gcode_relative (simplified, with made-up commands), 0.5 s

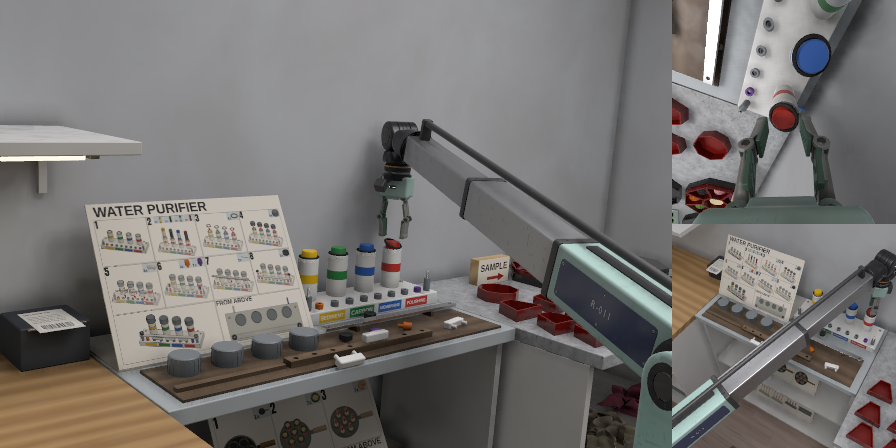R 992 -350 165, 0 0 -100, 91 42 0, 41. Base. Camera -327 943 495, 75 -64 -17, -64 -77 6

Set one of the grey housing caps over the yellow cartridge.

G91 G1 X0.0 Y0.0 Z-10.5 A0.5 B-0.1 C-0.1 S35.0
